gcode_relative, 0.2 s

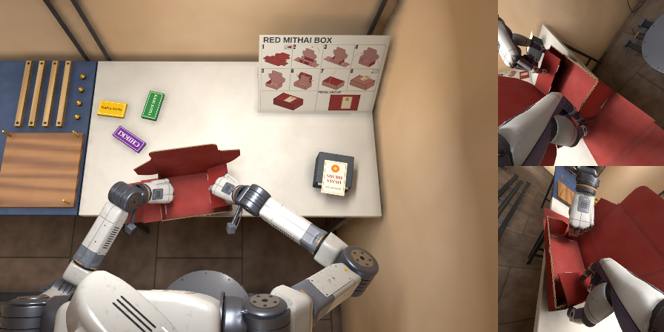R 433 -114 873, 8 0 -100, 51 86 4, 37, tips 15 11 124, 15 82 125, 7 43 74, -10 40 66, -21 39 60. L 453 103 840, 39 22 -89, -1 97 24, 0, tips 16 -40 124, 17 -52 125, 7 -45 63, -10 -43 56, -22 -42 51. Base. Camera 131 -194 2188, 29 0 -96, 0 -100 0

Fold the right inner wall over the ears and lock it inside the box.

T1 G91 G1 X-1.7 Y-1.4 Z-0.8 A1.3 B0.4 C-2.8 S44.1
T1 M100 (thumb) 0.0 -1.7 0.0
T1 M100 (index) 0.0 5.0 0.2
